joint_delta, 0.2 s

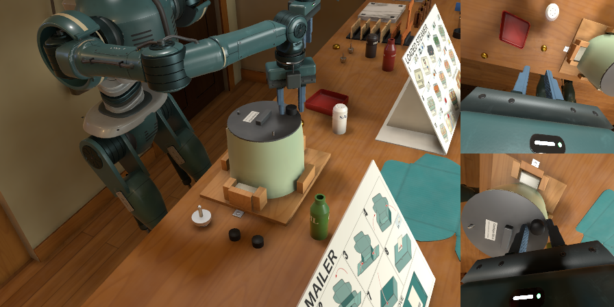R joints 96 8 -94 75 -84 88 -58, 494 19 191, 0 1 -100, 82 57 0, 37. L joints 106 58 -94 108 -79 97 -130, 426 268 255, -1 1 -100, 0 -100 -1, 30. Torso joints 394. Base. Camera 882 -836 761, -45 66 -60, 86 50 -10

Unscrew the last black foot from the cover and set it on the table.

R515496480497519490787500 L501500500500501501500500
